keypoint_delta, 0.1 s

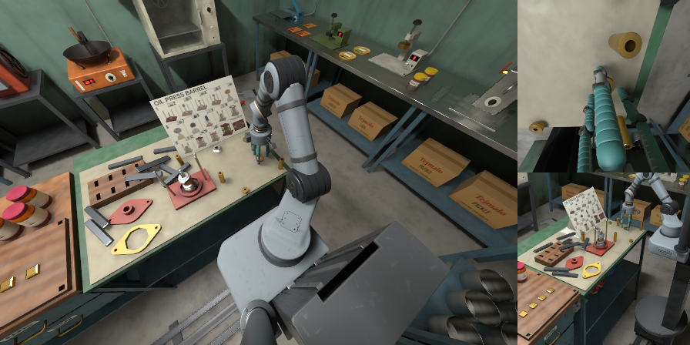R 7 719 581, -1 100 1, 17 -1 99, 61. Base. Camera 747, 0 83 55, 100 0 0

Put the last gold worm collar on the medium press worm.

R500504500500500500500500500 B500500500
